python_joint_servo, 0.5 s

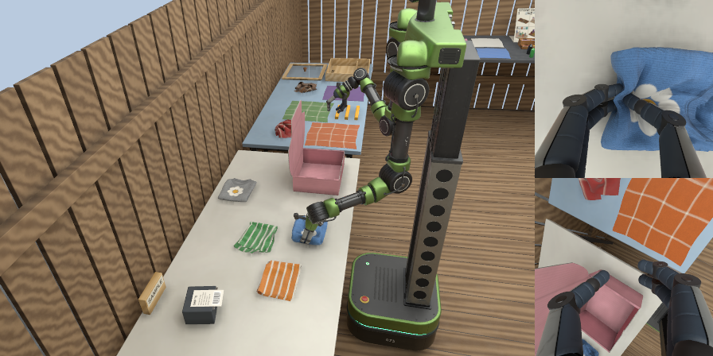R joints 57 -2 122 55 -94 105, 409 -487 273, 37 -8 -92, -81 -51 -28, 40, tips 0 -29 146, 12 28 146, -12 28 147. L joints 30 -6 88 42 -91 51, 431 316 22, 29 0 -96, 0 -100 0, 0, tips 0 7 140, 12 -9 144, -12 -10 144. Torso joints 757. Base. Camera 167 1668 1299, 24 -79 -56, -97 -25 -7
right.servo_j([0.988, -0.039, 2.130, 0.965, -1.639, 1.833])
right.gripper.move(0.040)
right.move_thumb(0.000, -0.029, 0.146)
right.move_index(0.012, 0.028, 0.146)
right.move_middle(-0.012, 0.028, 0.147)
left.servo_j([0.529, -0.110, 1.538, 0.735, -1.596, 0.887])
left.gripper.move(0.000)
left.move_thumb(0.000, 0.007, 0.140)
left.move_index(0.012, -0.009, 0.144)
left.move_middle(-0.012, -0.010, 0.144)
torso.move(0.757)
base.move(0.000, 0.000, 0.000)

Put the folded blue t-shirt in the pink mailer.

right.gripper.move(0.039)
right.move_thumb(0.000, -0.029, 0.145)
left.servo_j([0.508, -0.138, 1.658, 0.741, -1.651, 0.964])
left.move_thumb(0.000, -0.007, 0.133)
left.move_index(0.012, 0.004, 0.139)
left.move_middle(-0.012, 0.004, 0.138)
